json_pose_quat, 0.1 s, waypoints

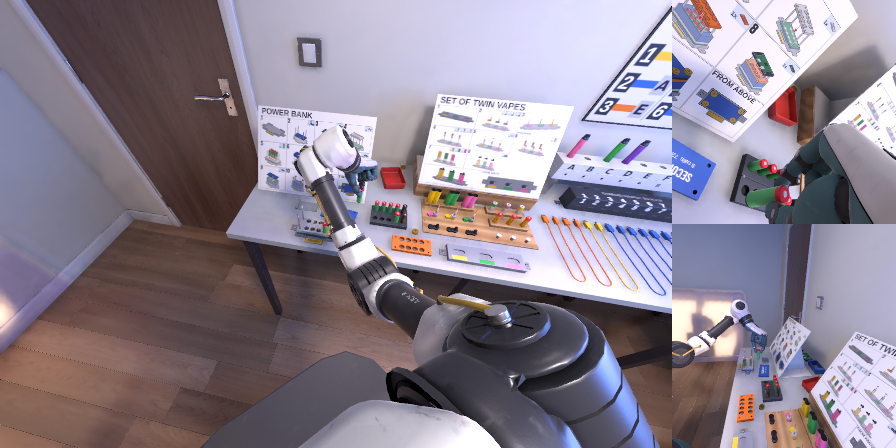R 507 -413 162, -22 -14 -97, 53 -85 1, 4, tips 15 34 124, 16 59 126, 6 46 62, -10 43 56, -22 42 51. Base. Head -32 47. Camera 77 -46 646, 55 -36 -75, -53 -85 2
{"arm": {"position": [0.507, -0.413, 0.162], "rotation": [0.039, 0.953, 0.272, -0.126], "gripper": 0.004, "thumb": [0.015, 0.034, 0.124], "index": [0.016, 0.059, 0.126], "middle": [0.006, 0.046, 0.062], "ring": [-0.010, 0.043, 0.056], "little": [-0.022, 0.042, 0.051]}, "base": [0.000, 0.000, 0.000], "head": [-0.560, 0.820]}

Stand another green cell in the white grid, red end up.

{"arm": {"position": [0.531, -0.363, 0.162], "rotation": [0.043, 0.935, 0.330, -0.121], "gripper": 0.000, "thumb": [0.016, 0.045, 0.121], "index": [0.018, 0.049, 0.122], "middle": [0.006, 0.045, 0.062], "ring": [-0.010, 0.044, 0.056], "little": [-0.021, 0.041, 0.052]}, "head": [-0.544, 0.826]}
